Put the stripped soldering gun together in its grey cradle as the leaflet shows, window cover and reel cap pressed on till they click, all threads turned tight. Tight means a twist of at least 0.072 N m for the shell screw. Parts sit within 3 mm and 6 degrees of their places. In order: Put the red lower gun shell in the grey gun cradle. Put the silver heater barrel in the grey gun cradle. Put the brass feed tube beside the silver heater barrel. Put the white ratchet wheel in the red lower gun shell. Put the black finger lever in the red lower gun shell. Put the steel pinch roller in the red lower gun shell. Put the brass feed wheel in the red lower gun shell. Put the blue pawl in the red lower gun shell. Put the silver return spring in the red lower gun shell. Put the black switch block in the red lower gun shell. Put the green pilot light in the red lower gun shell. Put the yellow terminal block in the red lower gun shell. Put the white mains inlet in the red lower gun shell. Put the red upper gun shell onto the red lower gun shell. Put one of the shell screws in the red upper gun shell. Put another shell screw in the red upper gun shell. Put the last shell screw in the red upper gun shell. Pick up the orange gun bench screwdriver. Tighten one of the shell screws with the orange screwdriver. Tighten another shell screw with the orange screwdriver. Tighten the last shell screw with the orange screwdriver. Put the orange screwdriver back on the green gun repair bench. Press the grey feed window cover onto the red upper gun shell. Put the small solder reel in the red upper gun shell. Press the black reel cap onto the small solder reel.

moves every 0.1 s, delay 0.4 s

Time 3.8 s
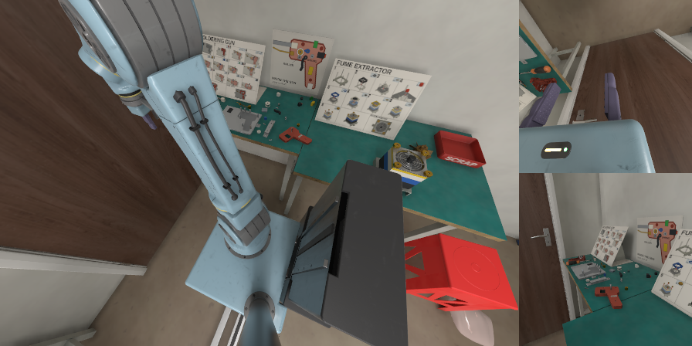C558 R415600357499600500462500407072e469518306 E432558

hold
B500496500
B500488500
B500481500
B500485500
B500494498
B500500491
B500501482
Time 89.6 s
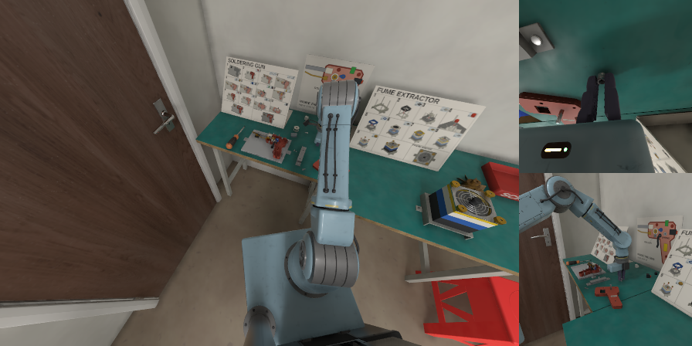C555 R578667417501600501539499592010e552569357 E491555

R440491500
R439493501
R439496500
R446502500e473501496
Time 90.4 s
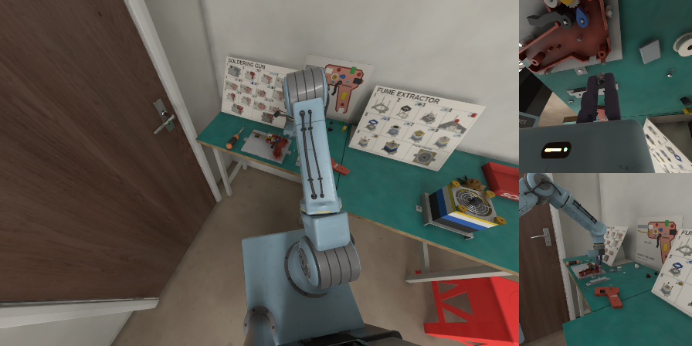C555 R534656418501600501539499592010e525560352 E491555

hold
R500501500
hold
hold
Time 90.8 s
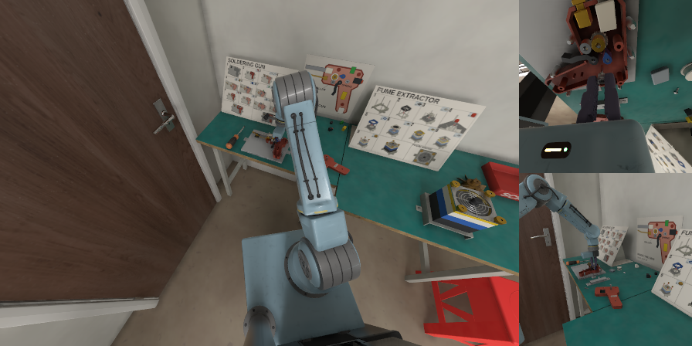C555 R527660418500600501539499592010e521563352 E491555

hold
hold
hold
hold
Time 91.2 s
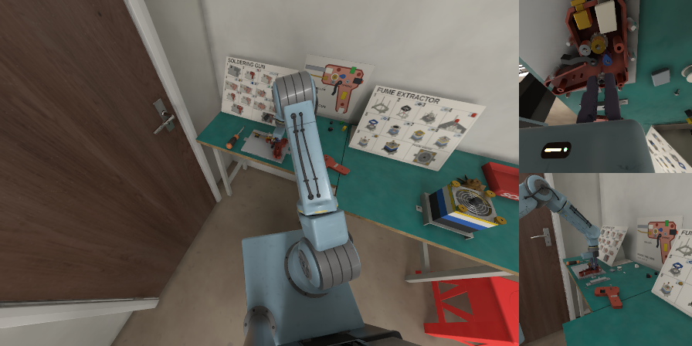C555 R527661418500600501539499592010e522563353 E491555

hold
R501501499500499498500
R501502499
R500503500500500499500
R500503500
R500503500
R500503500
R500505500
R499506500
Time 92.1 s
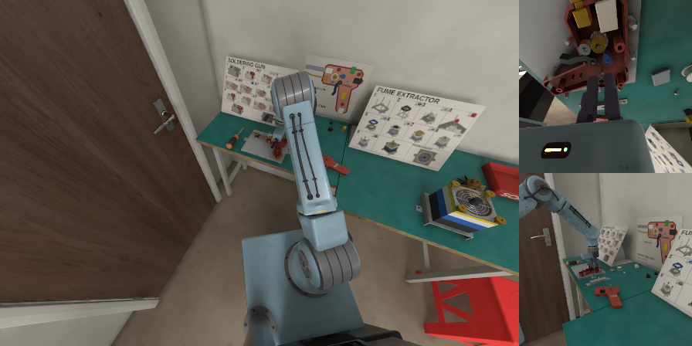C555 R528662418502600501539499592010e521563353 E491555

R500506500
R500505500
R500504500
hold
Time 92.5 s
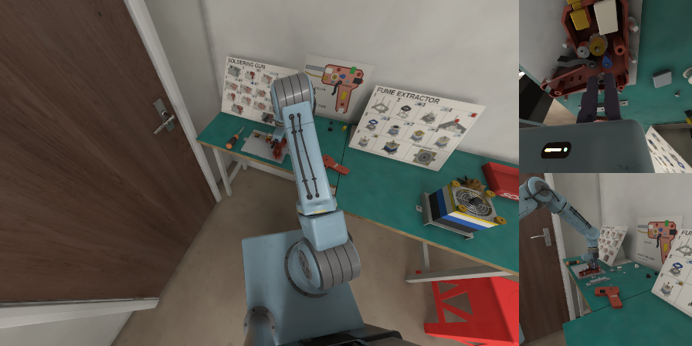C555 R527663418502600501539499592010e520565353 E491555

R500501500
hold
hold
R500500500500500500510
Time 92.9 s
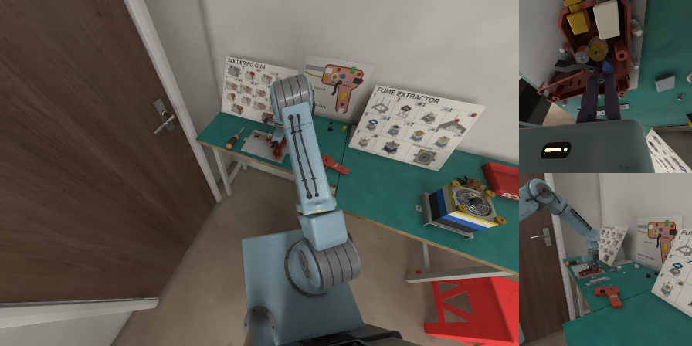C555 R527665418502600501539499592010e520566354 E491555

R500500500500500500504
hold
hold
hold
R501498501
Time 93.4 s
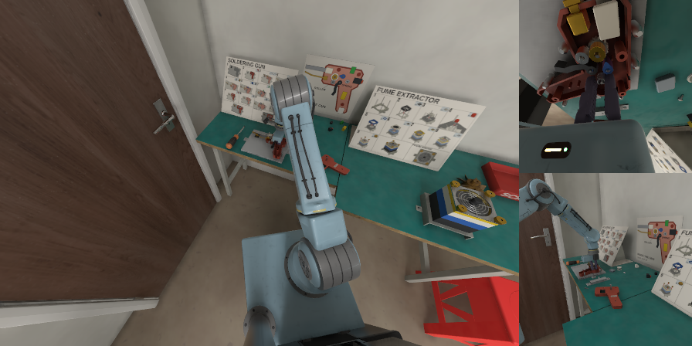C555 R527665418502600501539499592015e520566354 E491555

R501494501
R500489501
R503486502500496500500
R511485505501489500500
R521489508501481500509
R529495511501473501500
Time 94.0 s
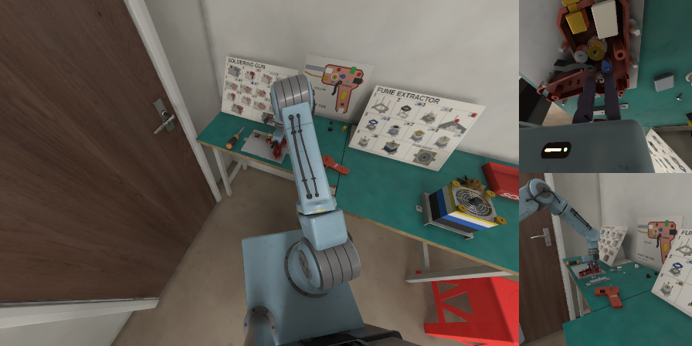C555 R528664418502600501539499592015e521564353 E491555

R534499513502467501500
R537500514502466501500
R536500514502466500500
R536501514502466500500
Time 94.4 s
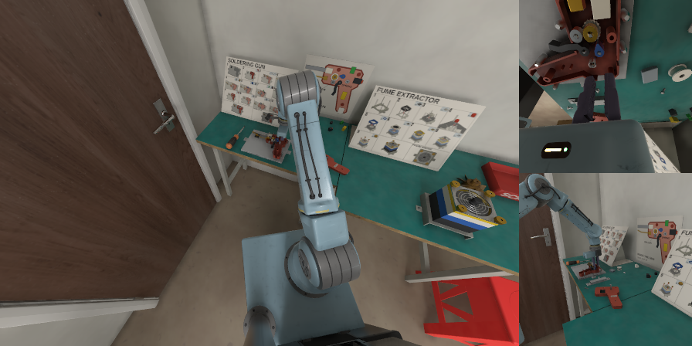C555 R534658421502600502519497598017e529562354 E491555

R535500513503466499500
R536500513503466499500
R536500513503466499500
R536500514503466499500
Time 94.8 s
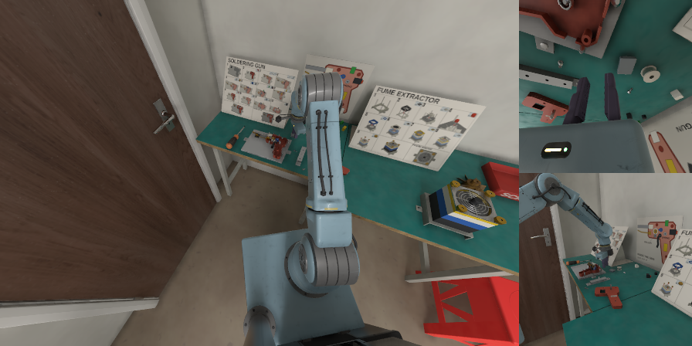C555 R549658427500600506468495595024e544565356 E491555

R535499514503466498500
R535500513504466498500
R536500513504466498500
R536500513504466497500
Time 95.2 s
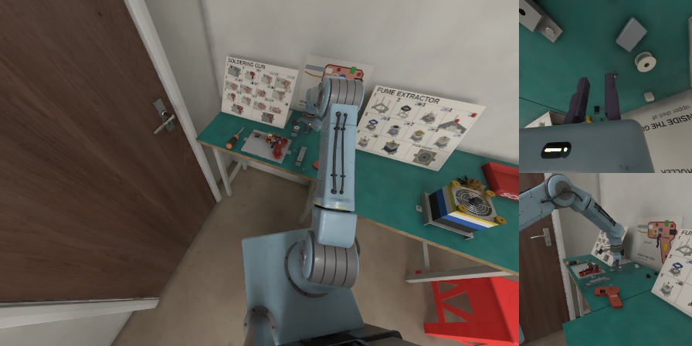C555 R565658432498600509426492566024e559570357 E491555

R536501514504466497500
R535500514504467497500
R534501513504468497500
R531503512504470497500
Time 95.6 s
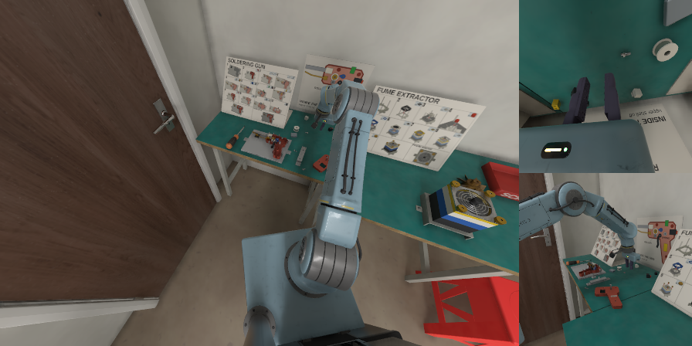C555 R581658438496599512402493521024e572579358 E491555

R523506508504478498500
R511508504502490499500
R502506501
hold
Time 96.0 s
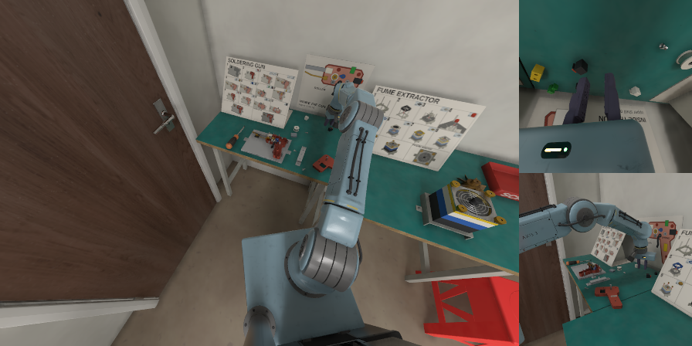C555 R595658444494599515404498472024e580593359 E491555

R500501500
hold
hold
hold
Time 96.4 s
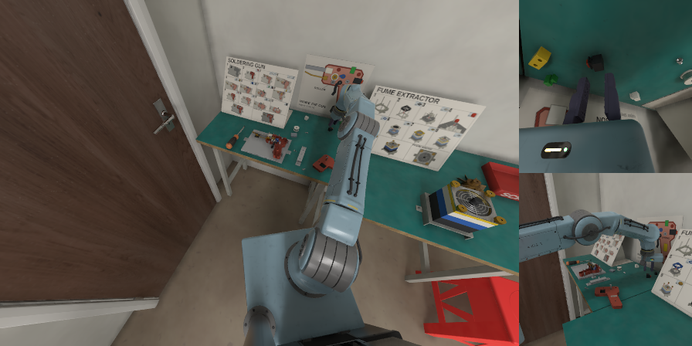C555 R600661445493598516409500459024e581598360 E491555

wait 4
R500507500500499500500
R500513499
R501513500500499500500
R502509501
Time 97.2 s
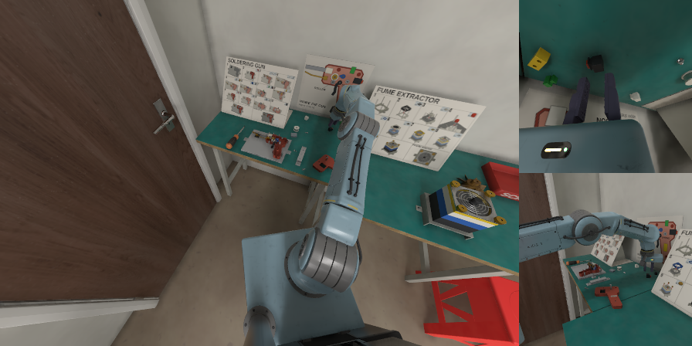C555 R600661445493598517409501459024e581598360 E491555

R502505501
hold
hold
R501500500500500500476
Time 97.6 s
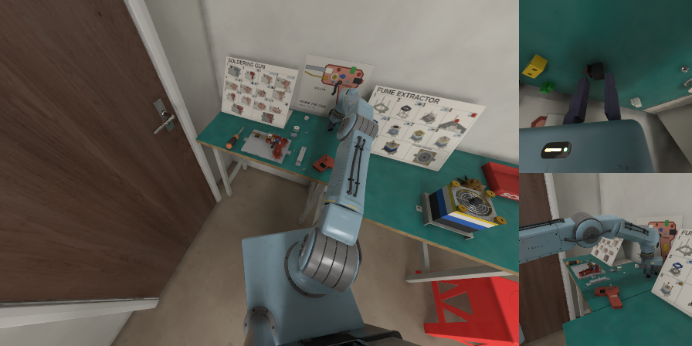C555 R600666446493598516409501458024e581601360 E491555

hold
R500500500
hold
hold
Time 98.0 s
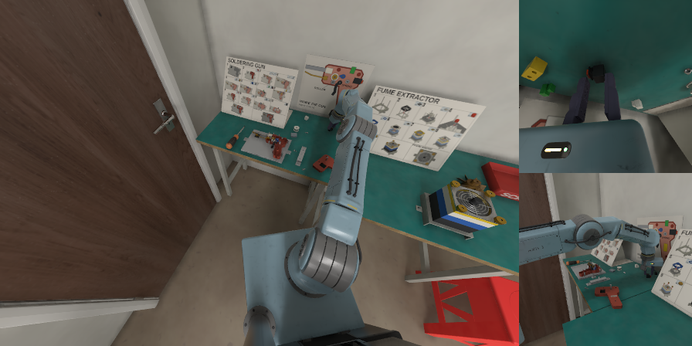C555 R600666446493598516409501458022e581601360 E491555

hold
hold
hold
R496486499500501500500
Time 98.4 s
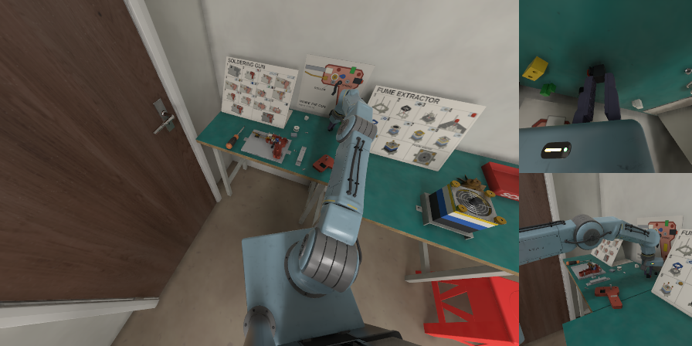C555 R600666446493598516409501458014e581601361 E491555

R491474497500503500500
R481476492500507500500
R471489488499510500500
R465494486499512500500
R459493483499514500500e483459489
R451493479499517500500
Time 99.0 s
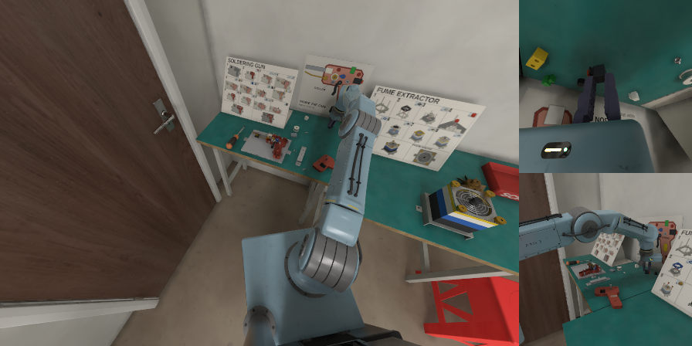C555 R596659444494598517407501463014e580591359 E491555

R445493477500519500500
R444494477500519500500
R446495477499519500500
R446497477499519500500
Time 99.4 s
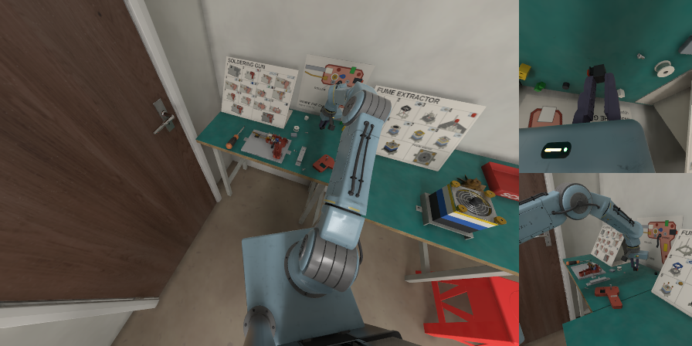C555 R578656437497598517401500483014e572573355 E491555

R444498477500519500500
R446498477500519499500
R452503479500517500500
R460509484500514500500
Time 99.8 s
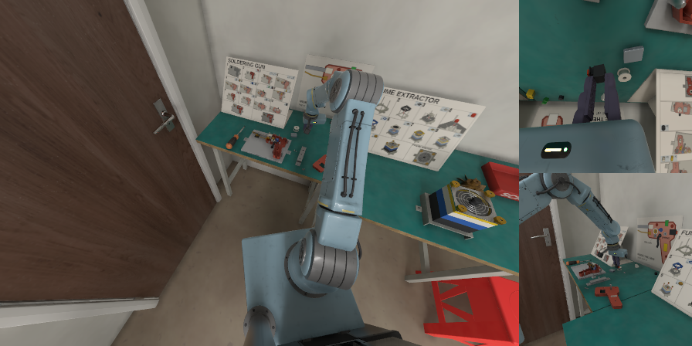C555 R554654426502598517401500512014e554559351 E491555

R476511490500509500500
R490511496
R500507499
R501503500
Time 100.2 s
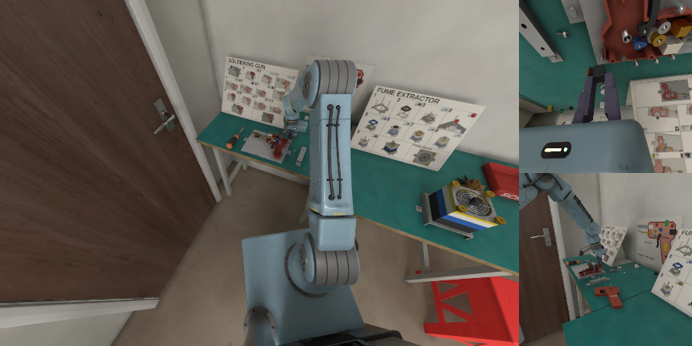C555 R534656418506598517407500537014e536553348 E491555

hold
R500501501
hold
R500500500
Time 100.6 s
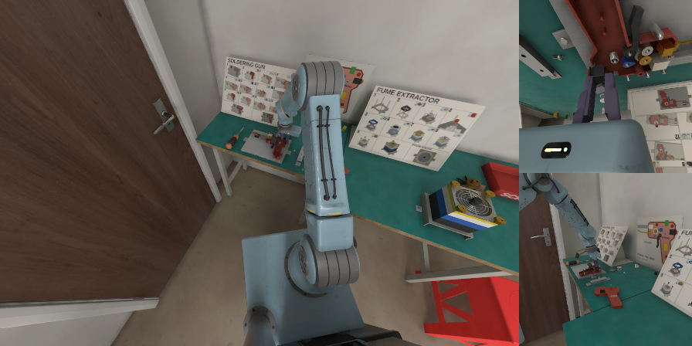C555 R531659417507598517408500540014e533555349 E491555

hold
hold
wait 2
R500501500501501500500
R500502500
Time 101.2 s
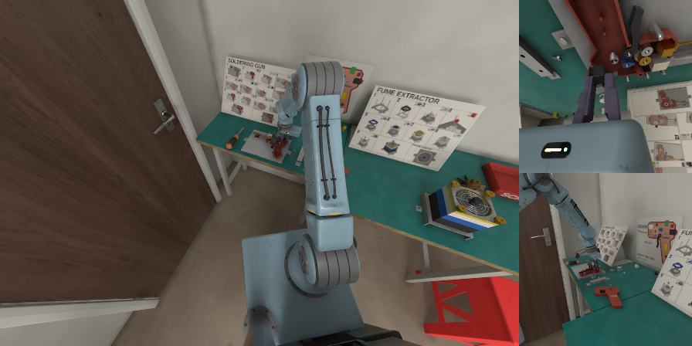C555 R531659417507598517408500539014e533555349 E491555

R500503500501500499500
R500503500
R500503500
R500503500
R500504500
R500505500
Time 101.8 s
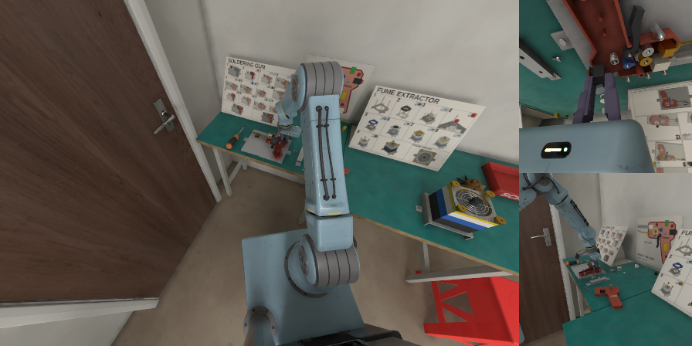C555 R531660417508598518408500540014e532555349 E491555

R500506500
R500505500
hold
hold
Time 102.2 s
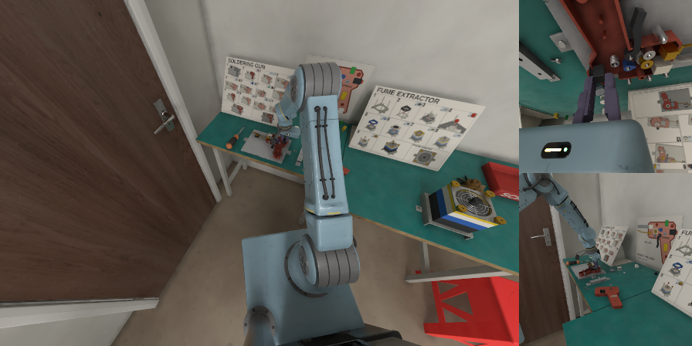C555 R531661417508598518408500540014e532556350 E491555

R500500500500500500510
R500500500500500500504
hold
R499498500
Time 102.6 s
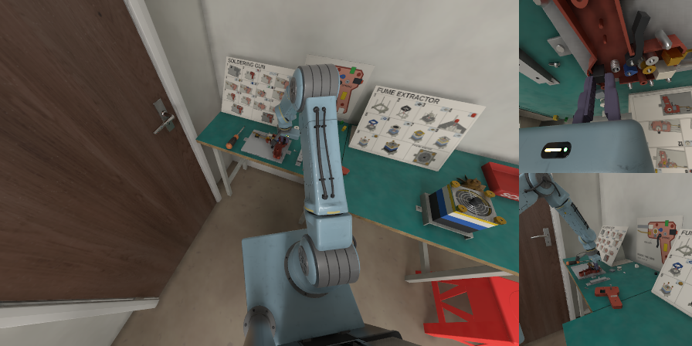C555 R531663417508598518408500540014e532557350 E491555

R499497501
R499494501
R500491501
R507488503500495497500
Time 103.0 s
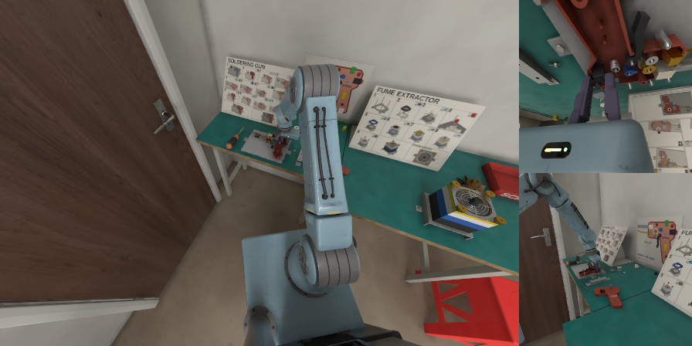C555 R531663417508598518408500540018e532557350 E491555

R516488507499489494503
R527492512499481489500
R536498515498475485500
R541501518497471483500
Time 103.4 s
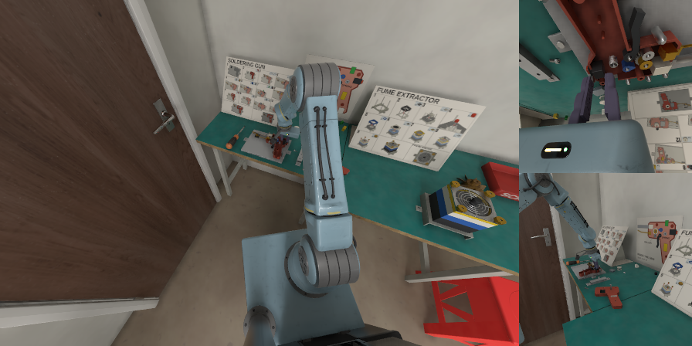C555 R531660417508598518408500539018e532555349 E491555

R543501518497471482500
R541501518496472482500
R540501518495472482500
R542501518493472482500
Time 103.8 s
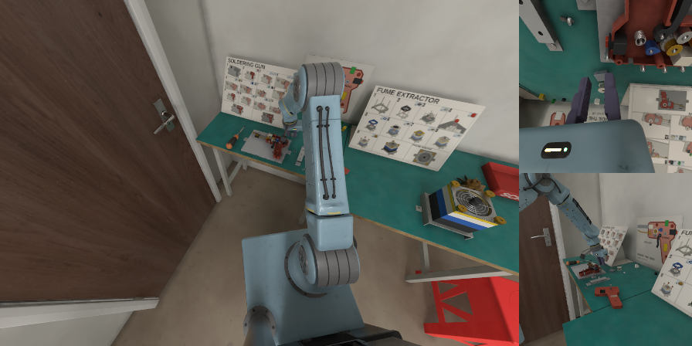C555 R544657423520596520402519509021e536557351 E491555

R542500518492472481500
R541500518492473480500
R540500518491474480500
R541500518489475480500
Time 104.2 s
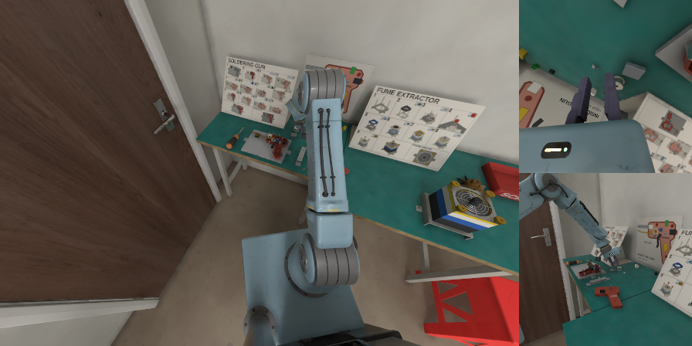C555 R562657430536590525416543466021e540563355 E491555

R543500519488476479500
R540500518487477479500
R541500518486477478500
R541500518485478479500
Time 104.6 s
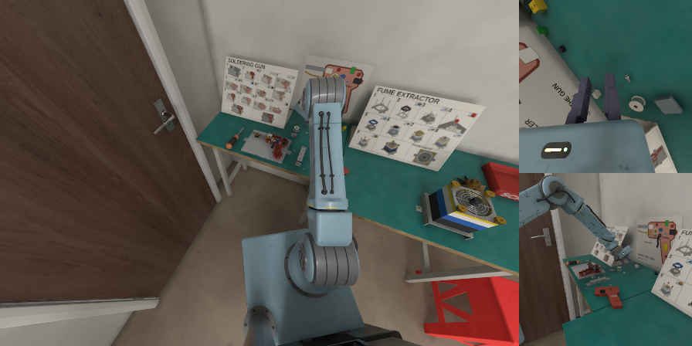C555 R580657438550581530452555432021e544570359 E491555

R541500518484479478500
R542500518483480478500
R540500518483481478500
R538501517484483479500
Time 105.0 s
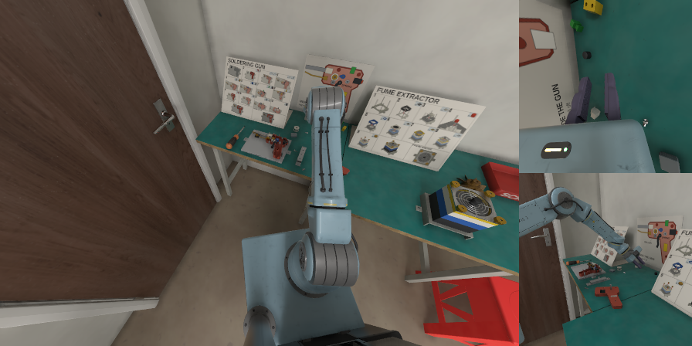C555 R598657446563570534496547412021e549580363 E491555

R533503516485485481500
R521505510490490488500
R508507504497496495500
R501505501
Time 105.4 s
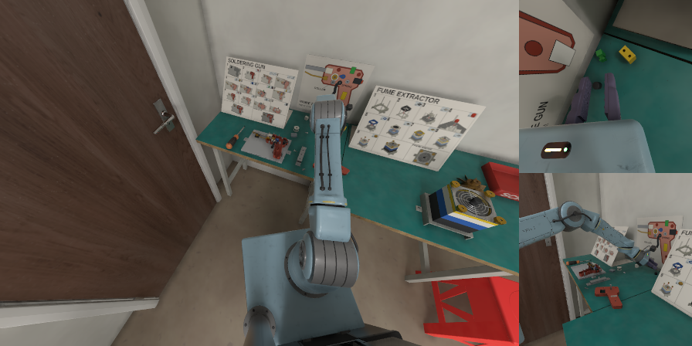C555 R616657454574556537534517407021e556594366 E491555

R500504500
hold
hold
hold
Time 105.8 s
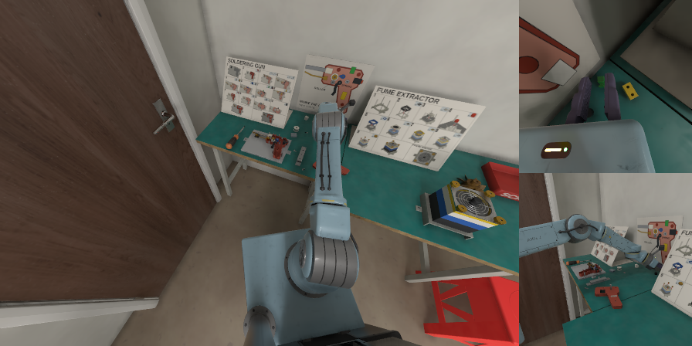C555 R623659457577549540546500411021e559601367 E491555

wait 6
R499502501
R499504501
R499506502
R499506502
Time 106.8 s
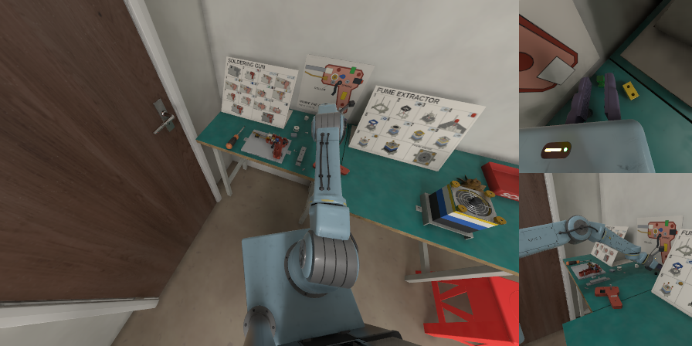C555 R623660457577549540546501411021e559601367 E491555

R499506501
R499505501
R499505501
R500506501
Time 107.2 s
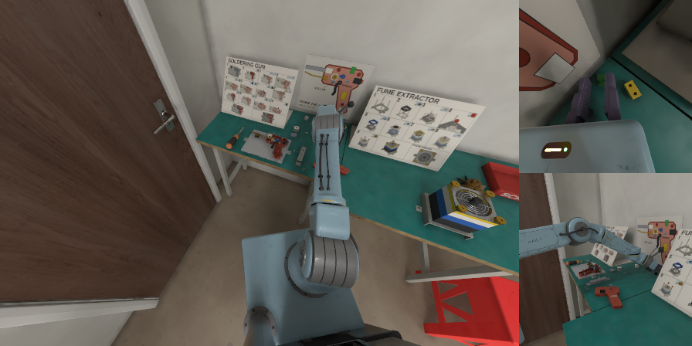C555 R623662458577549540545501411021e559604368 E491555

R500506500
R500506500
R500505500
R500505501
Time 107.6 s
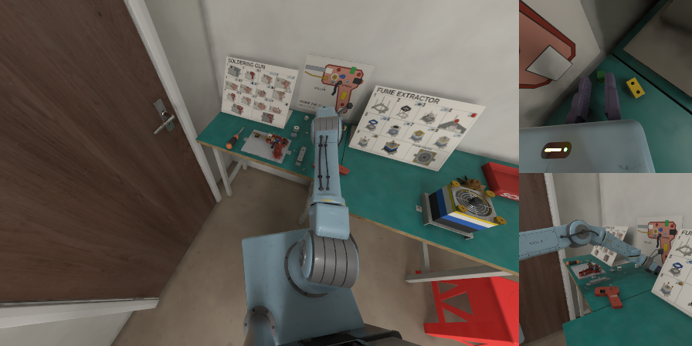C555 R623664458577549540546501411021e559606368 E491555

R499505502
R499506502
R499506501
hold
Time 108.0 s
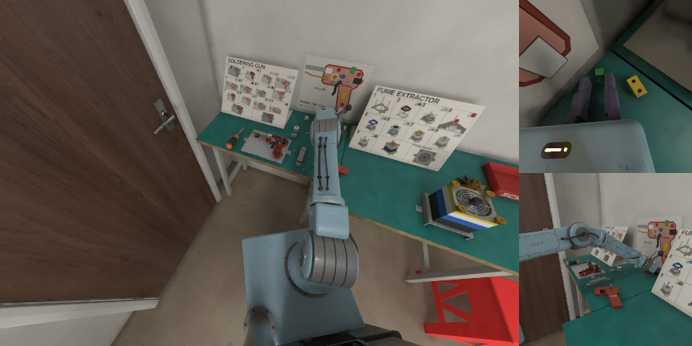C555 R623666459577549540546501411021e559608368 E491555

hold
hold
hold
R500500500500500500488
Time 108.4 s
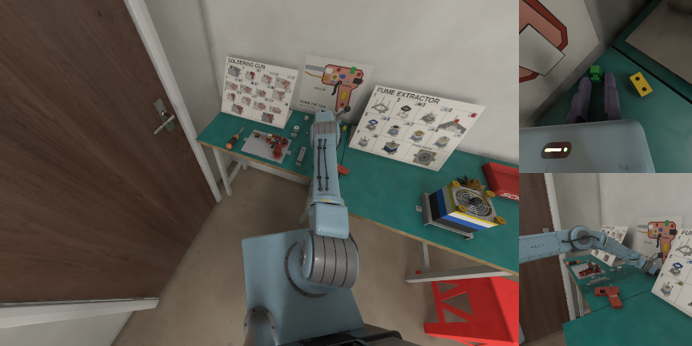C555 R622668459577549540545501411021e559611368 E491555

hold
hold
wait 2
R501500500500500500497
hold
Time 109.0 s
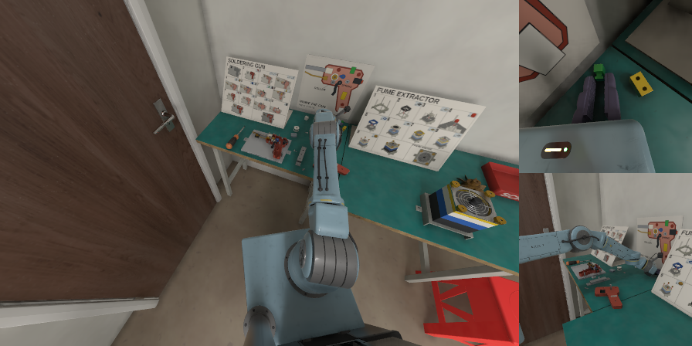C555 R622668459577549540546501411012e559611368 E491555

hold
hold
R496490497500502501500
R489481493500505501500
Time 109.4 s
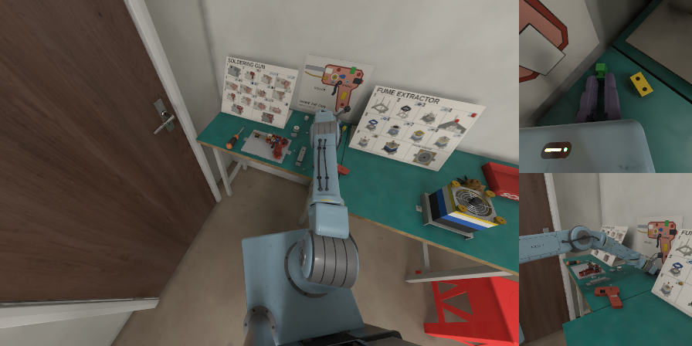C555 R622668459577549540546501411011e559611368 E491555

R474483485500510501500
R461496476499515502500e470478500
R454501470499518501500e466482500
R454501468499518500500
R453501469499519499500
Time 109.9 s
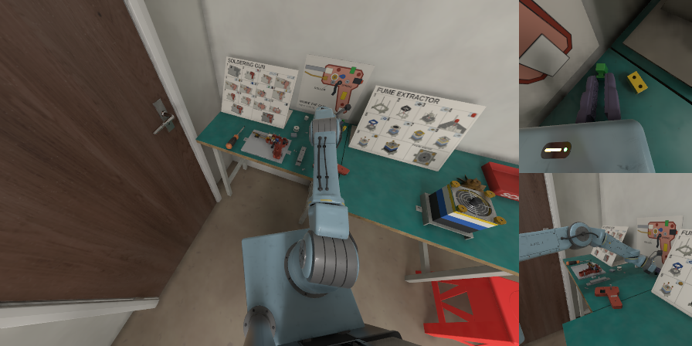C555 R619663457579550536541501409011e554603369 E491555

R455501471500518499500
R461504475500516499500
R471505480500512498500
R484508489499507499500
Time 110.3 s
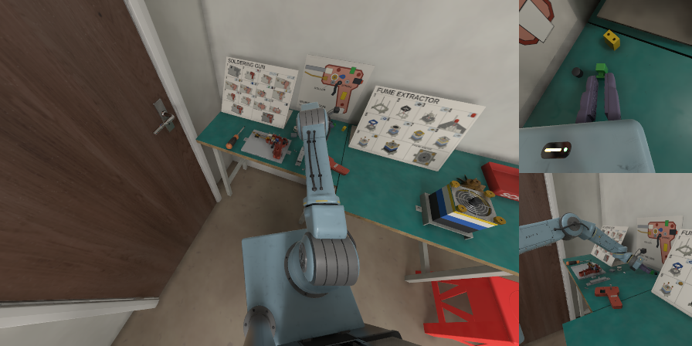C555 R600664444584552515517501401011e539597368 E491555

R494507496
hold
R500502500
R500501500
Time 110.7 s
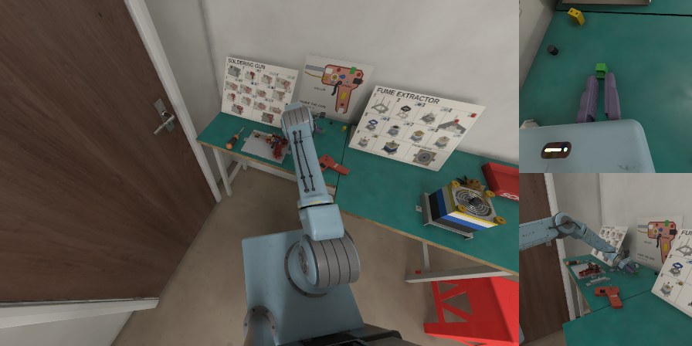C555 R585665435587550498497502400011e530598368 E491555

hold
hold
hold
R500502500
